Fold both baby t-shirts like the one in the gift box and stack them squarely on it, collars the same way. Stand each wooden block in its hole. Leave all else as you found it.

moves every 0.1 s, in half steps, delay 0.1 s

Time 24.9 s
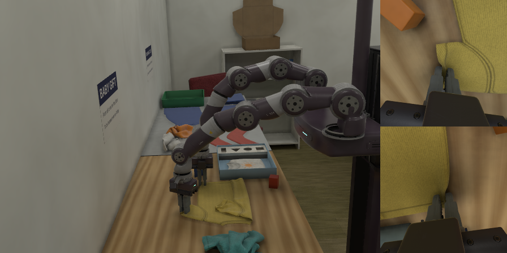C516 R506680634500600500400500503010e547566638 L487680576500600499585500448008e545584566

R508500500
R506500500500500500497 L508502498500500500504
hold
R504500500
L504502498500500500497
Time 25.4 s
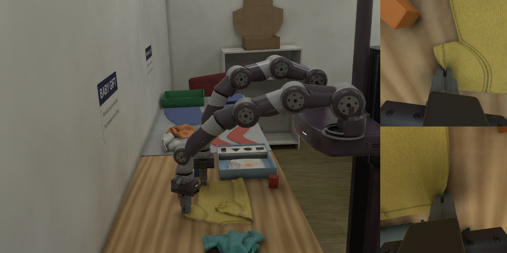C516 R507680634500600500400500502003e547565638 L488680575499600499585500448004e545582566

hold
hold
hold
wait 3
R502498500498500502500 L504492500500496500500
R502494500498500504500 L506484500500492502500
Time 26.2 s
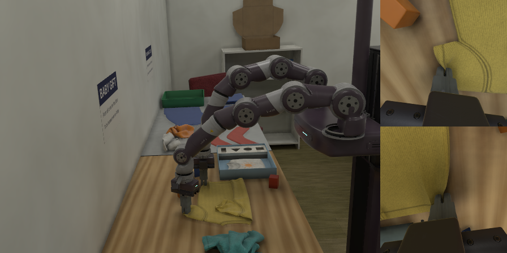C516 R507680634499600500400499502003e547565638 L489680575499600500586500449002e545582566

R504490500500500506500 L508476500500488504500
R506486500500500506500 L510470500502488506500
R506484500498500506500 L514466500502486506500
R506486500498500508500 L518466498502484506500
R508486500500500508500 L522468500502482506500
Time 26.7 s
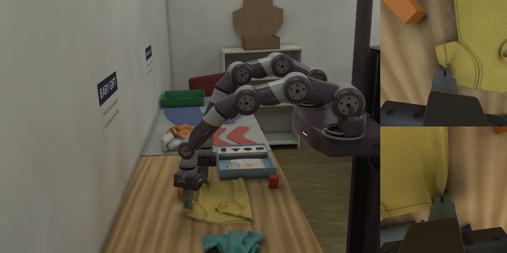C516 R508677634494600499400494503003e549560638 L491673575494600500591506460002e546569566

R510486500500500508500 L526468500502482506500
R512486500498500508500 L530466500502482506500
R514486500498500510500 L536466497504480506500
R516486500500500510500 L544470497504480508500
R518486500500500510500 L548472497504480508500
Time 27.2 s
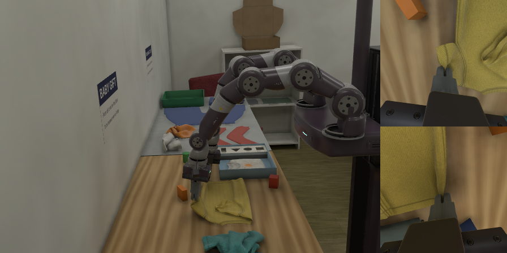C516 R511674634485599498401485503003e551554638 L499665575487599502596513477002e551553566

R520488498498500510500 L552476499506478506500
R520490498498500510500 L556480499506478506500
R520492500498500510500e520494502 L560484499506478506500e514476500
R520494500498500510500 L562488499506478508500e522464502
R524496500498500510500 L562494499506478508500e524474502
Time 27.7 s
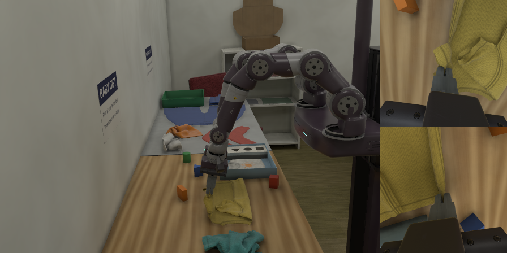C516 R516672633477597497403477503003e555551638 L514660574479598504598521497002e558542566

R522496500498500510500 L560498497508478508500
R522500500498500510500 L560504497508478506500
R520500500498500510500 L558508499508480506500
R520502500498500510500 L556514501506480506500
R518504500498500510500 L550516499506480508500
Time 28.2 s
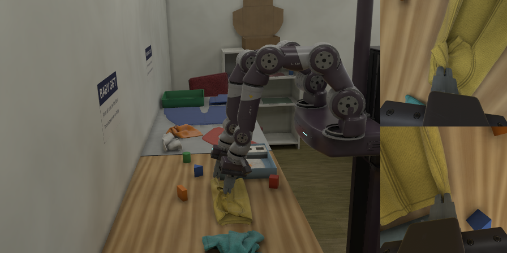C516 R521672633468595495405468503003e558550638 L529662574472596506595527518002e564539566

R514504502500500508500 L538514499508484506500
R510504502500500506500 L528514502508488504500
R508502500498500506500 L524514504508490502500
R510504498498498506500 L522516498506488504500
R512506498498498508500 L524518496506484506500
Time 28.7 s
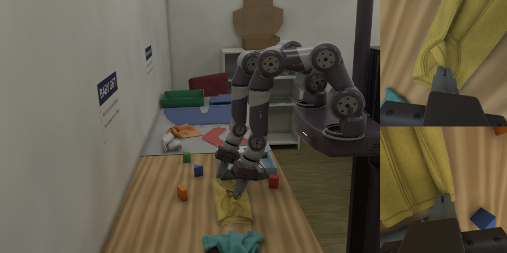C516 R524673633462592494407463503003e559551638 L537666574467594508591529531002e566542567

R510508498498500508500 L524522498508484506500
R508506500498500508500 L522524500508484506500
R506506500500500508500 L516522500508486506500
R504506500500500508500 L512520500508488504500
R504506500498500508500 L508520500506488504500
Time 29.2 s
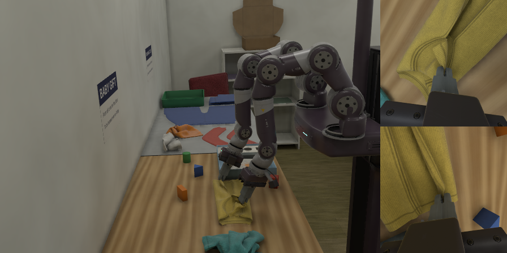C516 R526675633456590493410456504003e559555638 L541672574462592510584530545002e565549568

R504506500498500506500 L504518500506488504500
L504512500504492502500
R502500500500500502500
hold
hold
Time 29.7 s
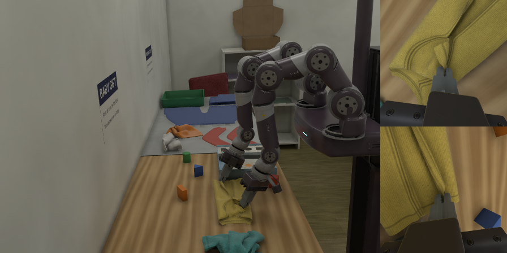C516 R526676633454588493411454504003e559556638 L542675574460591510581530551002e564553568

hold
hold
R498496500500500498500 L490486500498504498500
R496494500502500496500 L476472500494506494500
R492492500502500494500 L466462501492508490500
R492490498502500494500 L462458501492510490500
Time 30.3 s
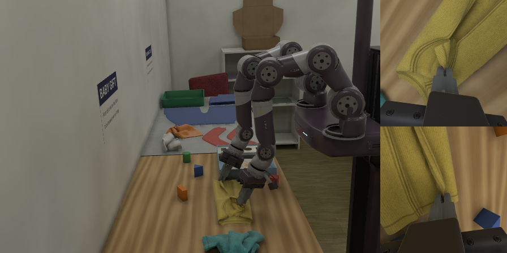C516 R525676633456590493410456504003e559555638 L537670574464593508584528546002e564547568

R494492500500500494500 L466462501494510490500
R496494500500500496500 L472472500494508490500
L482486500496502494500
R502500500 L492500500500498498500
R504502500500500504500 L496506500502496500500
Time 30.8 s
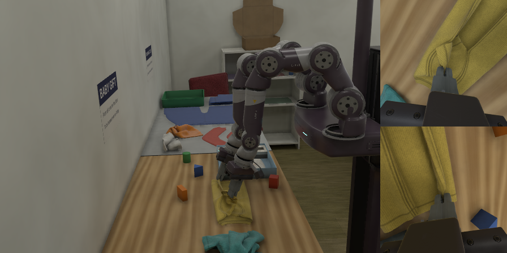C516 R524675633459591493409459503003e559554638 L531665574471595506588524541002e564542567

R506502500 L500510500502494502500
R506502500500500504500 L504514500502494506500
R506502500498500504500 L510520500504494508500
R506502500498500504500 L518526500506494510500
R506502500500500506500 L524530500506494510500
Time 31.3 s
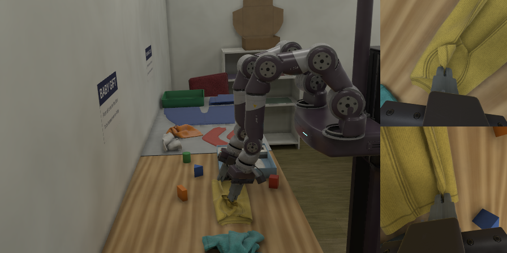C516 R525676633456589493410456504003e559555638 L532670574466594508584527546002e563547567

R506502500 L524528500506494510500
R504502500500500504500 L520522500506494510500
L512512500
R502498500
hold
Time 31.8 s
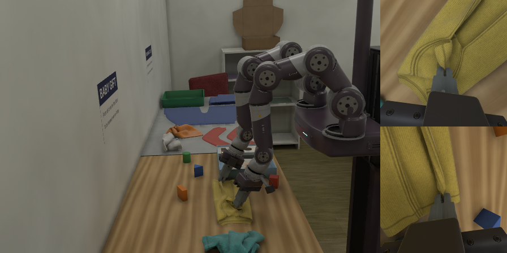C516 R525676633454588493411454504003e559556638 L536675574460591510581530550002e563553568

L500498500500498502500
hold
hold
R504496500500500502514 L504498500500500500515
R508496500500500502519 L508496502500500500520
R512496500500500500500 L510494504
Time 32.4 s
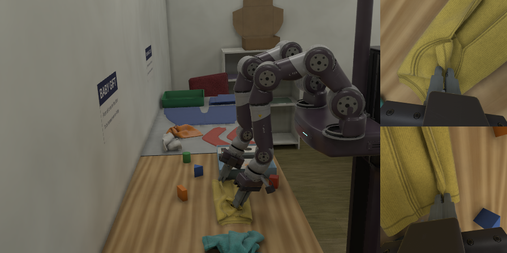C516 R526676633453588493412453504022e559556638 L536675574459591509580531551022e563553568

R512496500 L512496506502500498500
R514496498500500496500 L516498508502500496500
R516498498500500492500 L518498510500502494500
R518498500500500490500 L522498512500502492500
R520498502502500490500 L522498512500500492500
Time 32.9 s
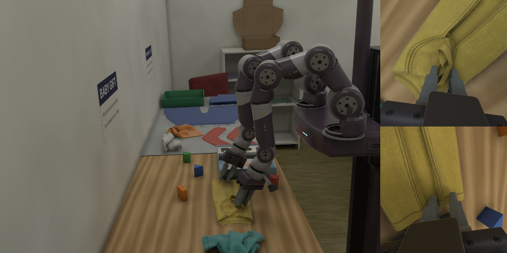C516 R529676633457590493410457504022e560554638 L540674576462592510582528551022e564551570

R522498500502500492500 L520498510500500492500
R522496500500502490504 L516496506500500490504
R524488500500506484500 L510488498498494488500
R524474502500512480503 L506478490498488484503
R526456504500514478500 L506462480496486482500
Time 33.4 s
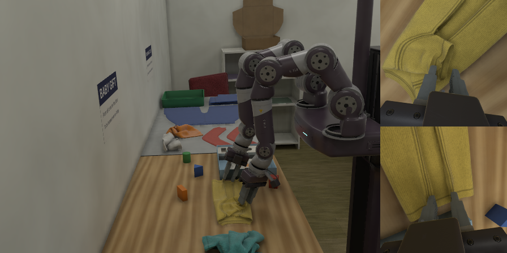C516 R535674633467594495406467506029e561549637 L543673577471595508582521553029e565547571

R526444504500516478500 L506450470496486480503
R524440504500516478500 L505446464496486480500
R524442502500516478505 L503448460496488482500
R522446494500518480500e510470502 L497450450496500484500e525462458
R520450486500522484503 L491452440496514486505e535470447
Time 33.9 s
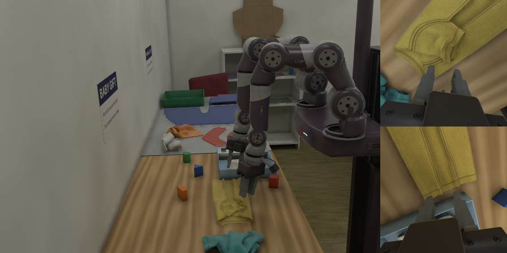C516 R541660634485599498403486521034e566534638 L544660569486599503578509561032e569534563

R520452476500522486500 L487454426496522486500e521474446
R518454470502524486503 L481454418496524488503
R514462470502524486500 L481462426494524488500
R512472476500522488500 L483470440494522488500
R508482486500514492500 L491482464496514492500
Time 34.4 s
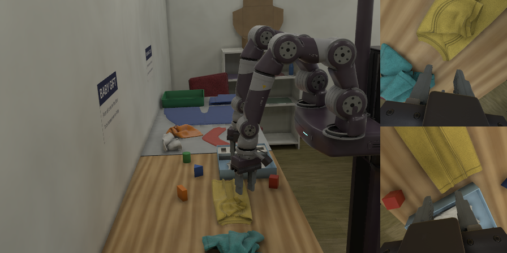C516 R545649628497600500409497541040e570525633 L540649551498600501590501544040e572529551

hold
hold
L502498502498500500500
hold
L500498500
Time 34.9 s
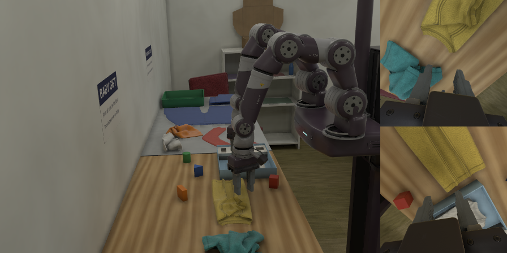C516 R546647626500600500410499544040e571525633 L539648548501600500591500541040e572528550

R502500498498502500500 L500500500500502500500
R504502484498510500500 L494500500500516500500
R505502468500520502500 L486502500500530500500
R507504454500526502500 L478504500500538500500
R509506446498526502500 L472504500500540500500
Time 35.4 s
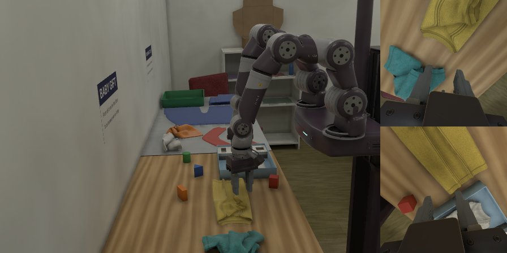C516 R546648622499600500415499553040e571526629 L537648548501600500596499527040e570530550

R511506440498526502500 L470504502500540498500
R511506434498526504500 L468504503500538498500
R511508428498524504500 L466506503500538500500
R513510424496524502500 L468506501502538500500
R511510420496526502500 L470506500502538500500
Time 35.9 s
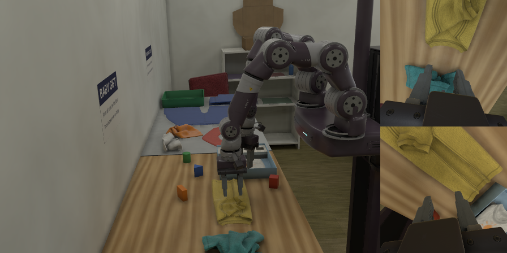C516 R548650605496600501430497572040e574529617 L528650548503600500600497491040e564535550

R511510420496526502500 L472508500500538500500
R511510424498526502500 L476508502500538500500
R509510426498526502500 L484508502500538500500
R507510432496526502500 L490508502500536500500
R505512440496524502500 L494510504500534500500
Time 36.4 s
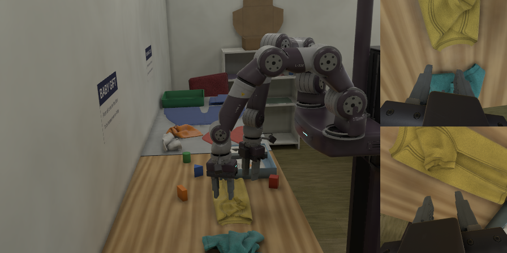C516 R550653584494600501450496586040e578535604 L521653548504600499590496457040e560539550

R501512444496524502500 L496512506502532500500
R499512448498522502500 L496514506502532500500
R497512450498520500500 L498514508502532500500
R495514450496518500500 L500516508502532500500
R493516452496518500500 L498516510502532500500
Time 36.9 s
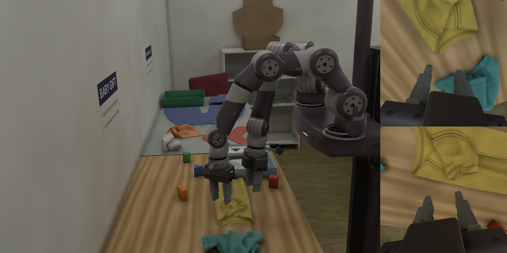C516 R550657569493600501469497595040e579542596 L520657549504600500573497431040e558543551

R493516452496518500500 L498518510500532498500
R491518456498520500500 L498518510500534498500
R489518458498520502500 L500518510502534500500
R491518464498518502500 L500518508502532500500
R493518468496518500500 L500520508502532500500
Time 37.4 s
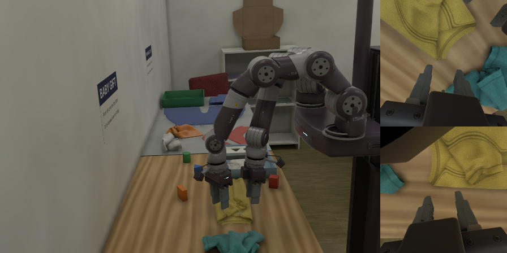C516 R547662557493600501486498599040e579552590 L519662551506600500548497412040e556548552

R494520476496520500500 L500520506502532500500
R494520484496518500500 L500520504502530500500
R496522492498514502500 L502522504500524500500
R498522496498508502500 L502524504500516500500
R500524500 L502524502
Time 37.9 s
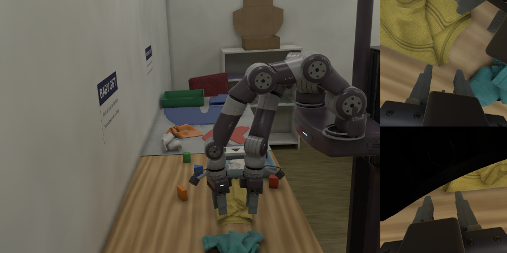C516 R546669552493600501501499600040e578559588 L519669552506600499524498403040e554553553

R500526500 L502524502
R500526502500500500500 L502526502
R500524502 L502526502
R500522502 L502522502
R502518502 L502516502
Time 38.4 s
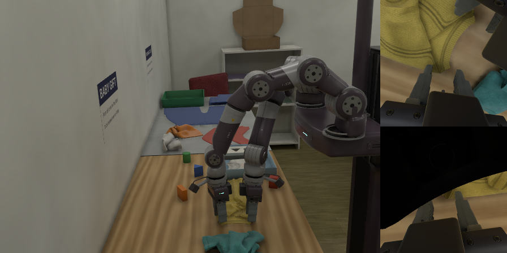C516 R545676552493600501502499600040e577566587 L519676552507600500522498403040e552559553

R502510502 L502508500
R502502502
hold
L502498502
hold
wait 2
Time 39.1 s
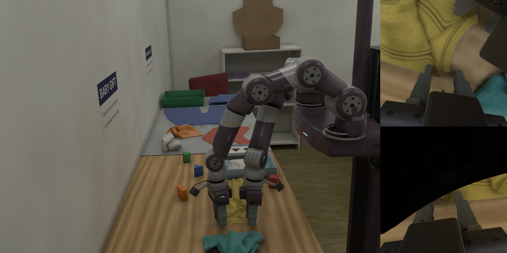C516 R545678552493600501502500600040e577567587 L519678552506600500523498403040e552560553

L502496504
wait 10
Le468488499
Le468488499
Le468488499
Le468488499
Le468488499
L500500502
R500502502504500500500 L502504502504500500500
R500508504508502498500 L502508502506500502500
R500510504508502498500 L500508500506498502500
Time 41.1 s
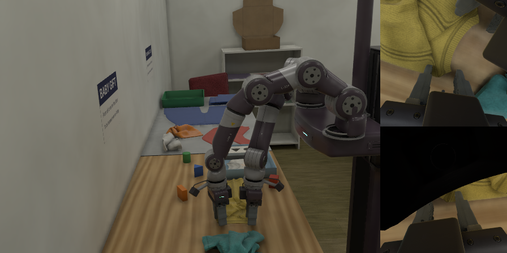C516 R545678552493600503502497600040e577569586 L519678553506600501523500403040e552561552

R502508504508500498500 L500506502
R502504502 L502502502
R502500502502500500494 L502500502500500502494
L502500504
R500500504500500500489 L502500504500500500494
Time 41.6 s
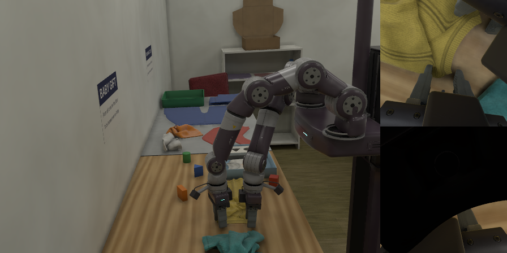C516 R545680553495600508503492600034e577572586 L519680553505600504523502403034e552562552

R500500506 L502500506
R502500508498500500494 L500500506500500500494
R502500510 L500500510
R502500510500500500494 L500500510500500500494
R502500512 L500500510
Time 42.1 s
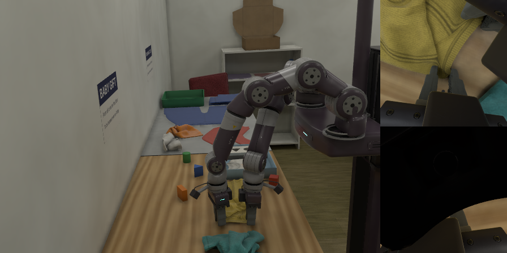C516 R545680554495600507503493600016e576570586 L519680554505600504523503403016e551562553

R502502512500500500494 L500500510500500500494
R500500510 L500500510
R502502512500500500497 L500500510500500500497
R502502510 L500500508
R502502508500500500497 L500500506500500500497
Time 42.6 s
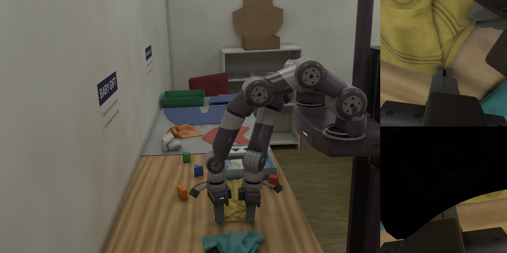C516 R545680556495600507502493600006e576569587 L518680556505600504523503403005e551562554

hold
R502502504500500500505 L502500502500500500505
hold
hold
R502498502 L502498502
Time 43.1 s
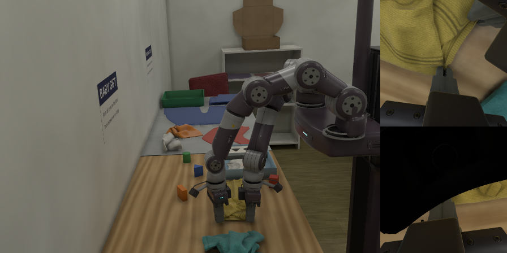C516 R545679556494600507502493600004e576569587 L518680557505600504523503403004e551562554

hold
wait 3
R502500502500500500495 L502498502500500500495
hold
hold
L500500500
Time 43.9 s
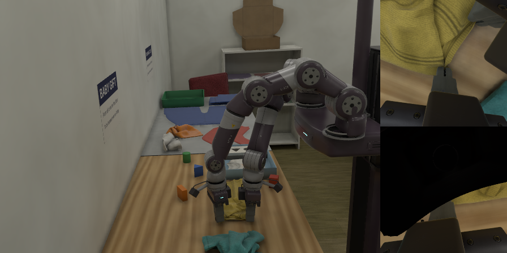C516 R545679556494600507502493600002e576569587 L518679557505600504523503403001e551562554

hold
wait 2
R500494496498500500500 L502494498
R500490492 L502488492
R502484486496500502500 L502484488498502500500
R502480484 L502482486498502498500
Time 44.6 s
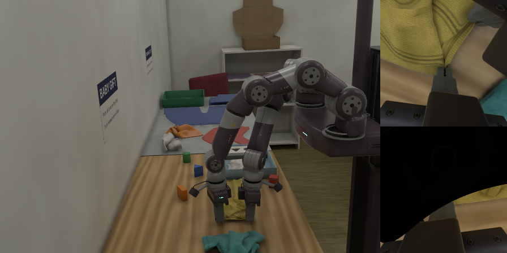C516 R545678555494600506502494600002e576568587 L518678555505600504523503403001e552560553

R502480484 L502480484
R500480484498500500500 L502480484
R502484488496500500500 L502482486
R502486490 L502486490498502498500
hold
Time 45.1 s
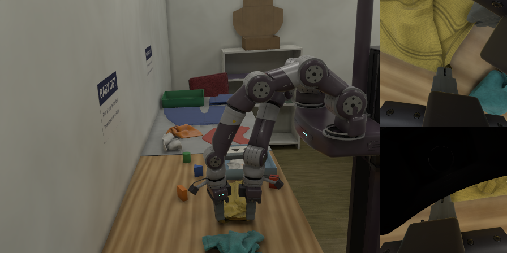C516 R545674551493600504502496600002e577565586 L518674551506600504523502403001e552557550

L500496500
hold
hold
R502492502498500502500 L502492502
R502486502 L502486504
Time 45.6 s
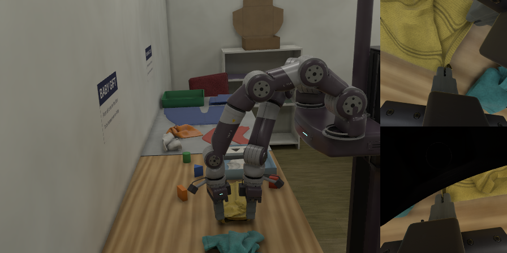C516 R544673550493600503502497600002e577565586 L518673550507600503522501402001e552557550

R502482504 L502482506498502500500
R502482508498500500500 L502480506
R502480510 L502480510498502500500
R502478512498500500500 L502478514
R502478518498500500500 L502478518498502502500
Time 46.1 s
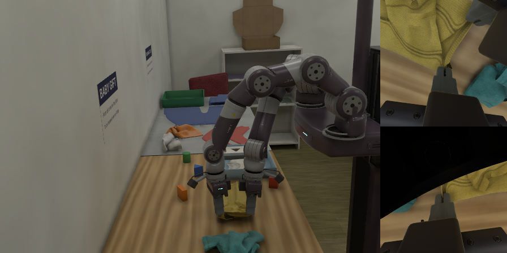C516 R544668552492600502502499600002e578559588 L518668552507600502520500402001e553553552

R502478522 L502476520
R502476526498500500500 L504476526498502500500
R504476530496500500500 L504476530498502500500
R505478536 L505478536496502500500
R503478540498500500500 L503478542
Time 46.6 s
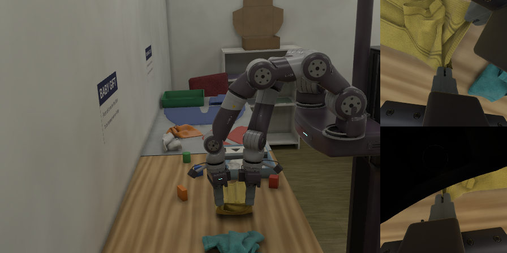C516 R545663559492600499502501600002e577550592 L519663559506600499519498402001e555548557

R503478546498500500500 L505480546498504500500
R505480550498500500500 L505482550498504500500
R505484556496500500500 L505482556
R505486560 L505484560498502500500
R505488564498500500500 L505486564498504502500
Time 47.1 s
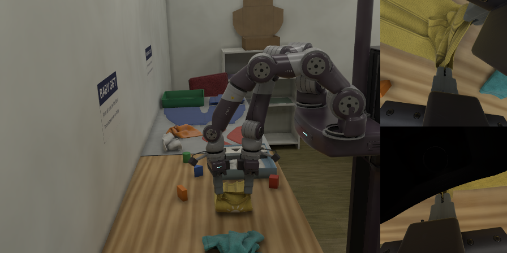C516 R546658572492600495502505600002e576541600 L520658573506600497517496401001e557545566

R505490566498500500500 L507490566498504502500
R505492568498500500500 L507492568498502500500
R505496570498500500500 L505496570498502500500
R505500570498500500500 L505498570498502500500
R505502570498500500500 L507502570498504500500
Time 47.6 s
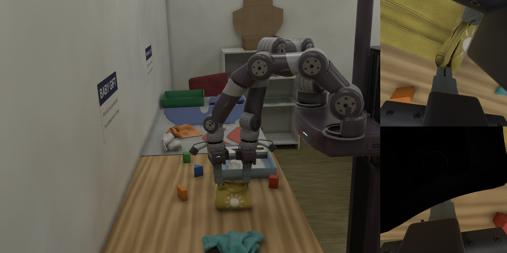C516 R547657590492599493501508600002e574536611 L521657591505600494514493401001e559546578

R505504568496500500500 L507504568
R505508566 L505508566498502502500
R505512564498500502500 L505510562498502502500
R507514560498500502500 L505512560498504502500
R507516556498500500500 L505516556498504500500
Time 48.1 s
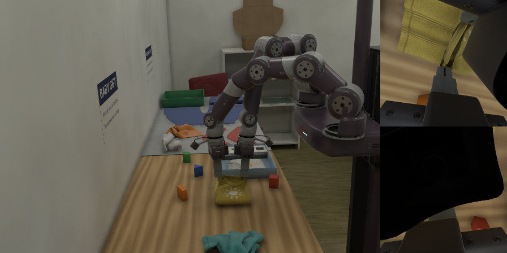C516 R547660607491599489501511599002e575537624 L522659608505599491511490401001e561552589

R505518552498500500500 L505518552
R503520546498500500500 L505518546500502500500
R505520542498500500500 L505520540498502502500
R505520536498500502500 L503520534498502502500
R505520532498500502500 L502522530498502500500
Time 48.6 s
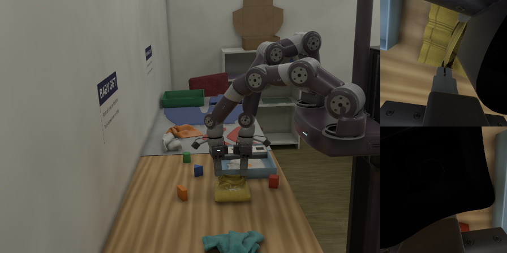C516 R548665619491599486501514599002e579544634 L522665620504599489510488401001e562561596

R504520526 L502522526500504500500
R502520520498500500500e498522516 L504522522e500516508
R502522516 L502518516498502502500
R502520512498500500500 L502520512
R502518508498502502500e496516508 L502518508498502502500
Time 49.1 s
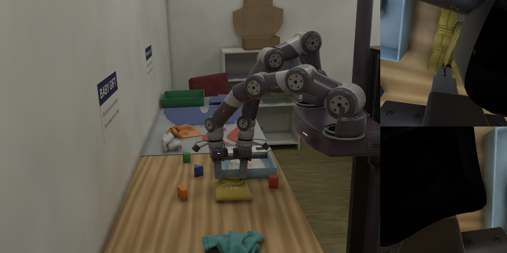C516 R548671624492598484501516599002e579550639 L522671626504599487508486401001e562569601

R504516506498500502500e496518506 L502516506e502508504
R502514504 L502516502500502500500
R502512500498500500500 L500514500498502500500
R502508500
L502502498
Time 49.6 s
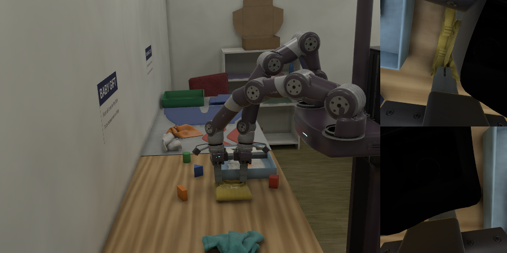C516 R548675626491598483501518598002e579554640 L522675626503599485506485401001e562572602

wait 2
R502500498
hold
L502498498
L502498496
hold
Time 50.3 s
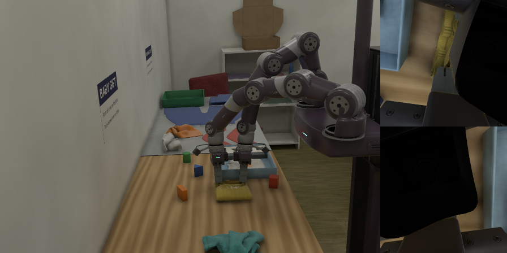C516 R548675626491598483501518598002e579554640 L523675626503599486506485401001e562572602

hold
hold
R502500502500500500515 L502500502500500500514
R502502504500500500518 L502502504500500500518
R502502506e490502502 L502502506
R502502508 L502500508
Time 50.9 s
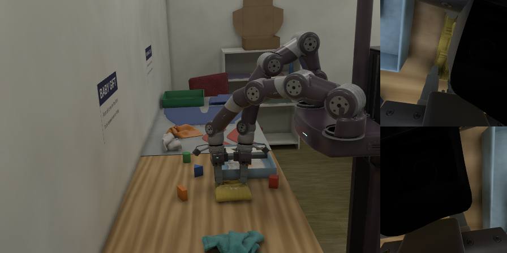C516 R549676626491598482501518598020e579554640 L523676627503599485506485401019e562573602

R500500512504500500500 L502500512504500500500
R502500514506500500500 L502500514506500500500
R502500516508500498500 L500498516506500500500
R502500516508500498500 L502500518506500500500
R502500514510500498500 L502500514508500500500
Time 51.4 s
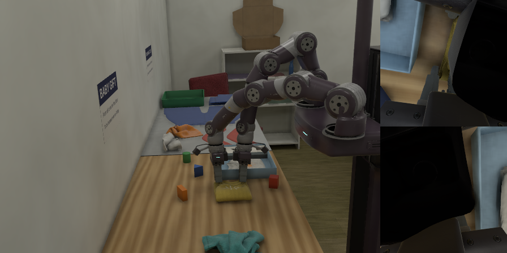C516 R549676631492599487501513599020e575553641 L523676631504599489506489401019e562575603

R502498510510502500507 L502498510508500500508
R502490506508500500500 L500490504506502500500
R502482502506500498508 L502482500504502500507
R504470498506500498500 L500468496506502500500
R506462496506500498507 L498458496506504498507
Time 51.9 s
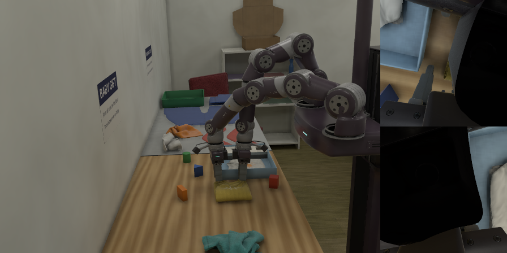C516 R549673632494600494502506600035e570548638 L522673633504600495505495400035e562570602

R504456496506500500500 L498454494504504498500
R504456496506500498508 L498456494504504498508
R504460496506500498500 L498460496506504498500
R506470498506500498500 L498468496
R504484498 L502482496
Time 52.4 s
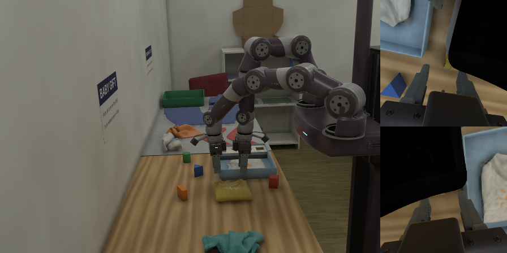C516 R549662632494600499502501600050e565536635 L521662632505600499501499400050e561561600

hold
L502498500
hold
R502500498 L502500498
R500510494496500500500 L502508494496500500500
